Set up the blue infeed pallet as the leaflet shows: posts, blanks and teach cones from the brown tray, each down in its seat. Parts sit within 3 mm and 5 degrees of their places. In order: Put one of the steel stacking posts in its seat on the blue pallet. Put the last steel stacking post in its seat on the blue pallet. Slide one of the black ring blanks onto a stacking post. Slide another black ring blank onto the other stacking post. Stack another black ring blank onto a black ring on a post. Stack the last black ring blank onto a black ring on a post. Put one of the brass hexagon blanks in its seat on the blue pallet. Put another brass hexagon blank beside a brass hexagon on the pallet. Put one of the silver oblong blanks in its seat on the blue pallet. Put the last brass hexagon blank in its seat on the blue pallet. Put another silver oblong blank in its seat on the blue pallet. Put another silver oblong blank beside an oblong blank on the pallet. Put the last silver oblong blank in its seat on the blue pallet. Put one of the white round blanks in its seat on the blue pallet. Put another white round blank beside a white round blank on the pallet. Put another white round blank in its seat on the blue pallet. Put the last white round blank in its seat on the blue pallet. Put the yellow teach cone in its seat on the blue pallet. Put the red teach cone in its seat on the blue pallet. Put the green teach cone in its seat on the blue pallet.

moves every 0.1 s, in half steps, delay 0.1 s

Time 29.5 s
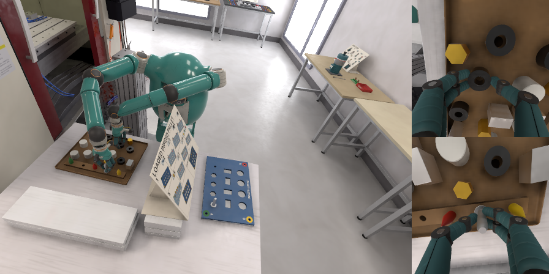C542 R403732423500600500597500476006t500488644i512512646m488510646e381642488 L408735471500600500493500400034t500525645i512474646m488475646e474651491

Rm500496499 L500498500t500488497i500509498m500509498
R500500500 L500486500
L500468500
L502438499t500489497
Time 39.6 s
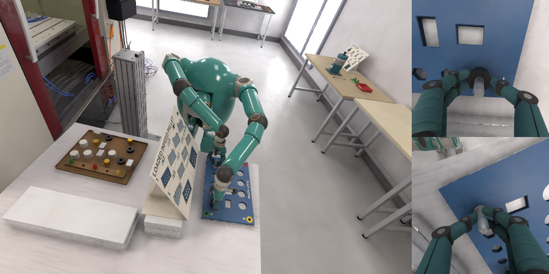C542 R548730449505600495591493460005t500489644i512511646m488510646e489640489 L546731385501600501494502400033t500525645i512474646m488475646e582646444

hold
Rt500506497i500493497m500496498 Lt500492498i500507498m500507498
Rt500502499i500498499m500499499 L500500500t500497499i500503499m500502499
Rt500499500i500501500m500501500 Lt500501500i500499500m500499500
R500498500t500498500i500502500m500502500 L500496500t500502500i500498500m500498500
R500484500t500497500i500503500m500503500 L500482500t500503500i500497500m500497500e503482501
R500464500t500497500i500503500m500503500 L500462500t500504500i500496500m500496500e506470501
R500438500503500501500 L500430500498500501500t500505500i500496500m500496500e517452504
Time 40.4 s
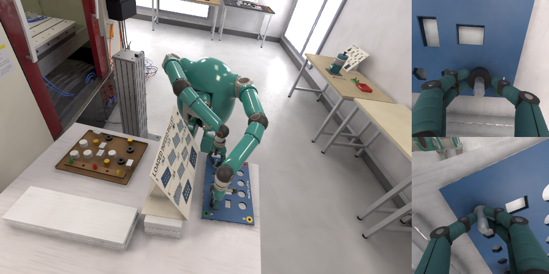C542 R548729449505600495592494460010t500486644i512513646m488512646e489639489 L546729386501600502494502400038t500528645i512472646m488473646e582644444

R497420502505500504500t500496500i500504500m500506500 L499406510i500498500e527438509
R483408511507502507500t500488500i500512500m500514500e486440509 L494404535498504501500e538428516
R466406521507502507500t500485501i500515500m500516500e470428509 L488414560498506501500
R447416536505502504500e444422509 L484436583500508500500
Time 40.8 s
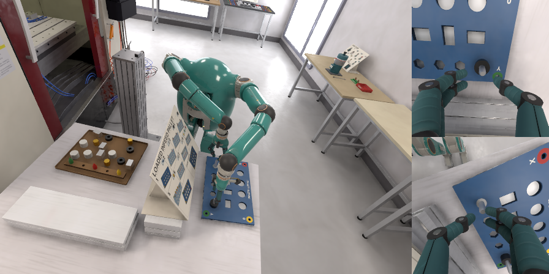C542 R547713450502600498591497460021t500480645i512518646m488518646e487629490 L545712389500600500493500400046t500532645i512469646m488469646e588631446

R433428544504502502500e425424512 L481454597502508499500
R426432547503504501500t500497500e417426519 L479456601502508499500
R425436550e419432525 L480460603503510501500
R426434552502504499500e417434534 L478458604503510501500
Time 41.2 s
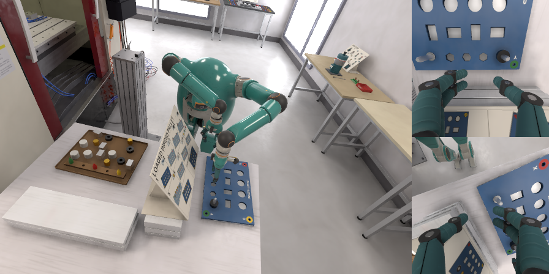C542 R533696458500600500591500458044t500469645i512530646m488530646e472612493 L541700408500600499487499401046t500532645i512469646m488469646e598619451

R426436552e420442539 L480460603502508499500
R425436550501504502500 L478460604502510499500
R424434548 L477458602503510501500
R425436550503504501500 L480460603503508501500
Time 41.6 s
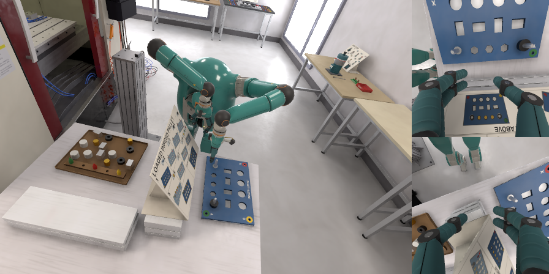C542 R518682469501600499590499456045t500468645i512531646m488530646e454598502 L537691431500600499480499402046t500532645i512469646m488469646e603611456

R425436550e424462560 L480458603502508499500
R425436550501504502500e429466564 L479458601502510499500
R427436549e430474568 L479460601502510499500e493482507
R428436548503502501500e433480571 L480460600501510502500e483462518
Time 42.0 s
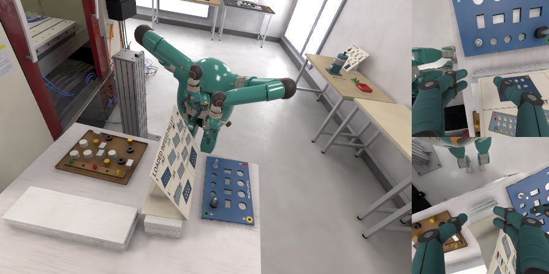C542 R501668480501600500589499454045t500468645i512531646m488530646e437590515 L532682453500600499473499404046t500532645i512469646m488469646e603604460

R432442543503502501500e440488566 L482466594503508501500
R449454535e456492554 L484470572502506499500
R467472523501502502500 L491482546502504499500
R484486508 L497492521
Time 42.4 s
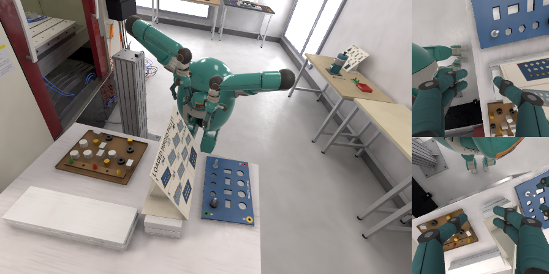C542 R487656490501600500588499453045t500468645i512531646m488530646e424587529 L528675472500600499468499405046t500532645i512469646m488469646e600597464

L499498506
R502500499
hold
hold
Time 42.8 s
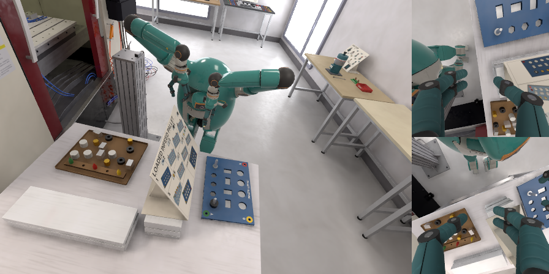C542 R485654491500600500588500452045t500468645i512531646m488530646e423587531 L528674475500600500467500406046t500532645i512469646m488469646e599596464

hold
B500498500
B499493500
B499486500
B498478499
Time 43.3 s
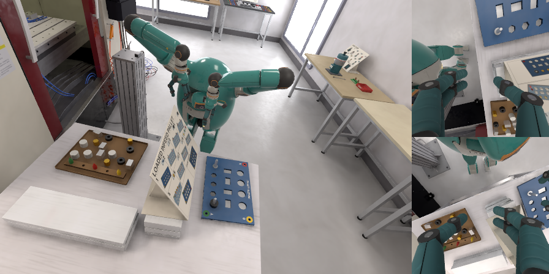C542 R485654491500600500588500452045t500468645i512531646m488530646e422587532 L527674475499600500467500406046t500532645i512469646m488469646e598596465

B497472499
B496469499
B497468499
B497468499
